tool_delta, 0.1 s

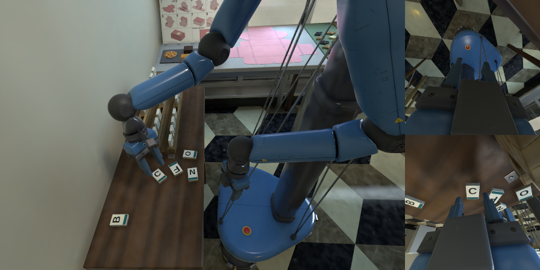R -189 589 413, 21 95 -22, 59 5 80, 44. L 64 685 373, -7 100 2, -40 -4 92, 44. Base. Camera 1489, -4 73 68, 100 5 0

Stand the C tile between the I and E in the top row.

R503500505502496518500 L500500500 B500500500
